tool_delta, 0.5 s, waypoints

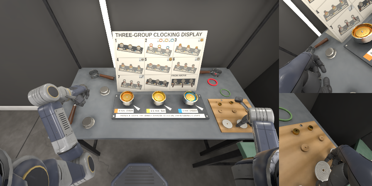R 592 644 266, 1 100 0, 94 -1 34, 35, tips 15 12 125, 15 80 126, 6 44 74, -10 40 66, -22 39 59. L -293 538 350, 0 100 1, -19 1 -98, 4, tips 18 -33 106, 18 -61 108, 7 -43 74, -10 -40 66, -21 -39 60. Base. Head 0 53. Camera 660, 0 80 60, 100 0 0

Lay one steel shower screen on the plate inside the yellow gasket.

R500500500501499499482t500506499i501492499m500500497r500500498l501500497 L499500500501500501501t500500500i500500500m500499500r500500500l500500500 B500500500
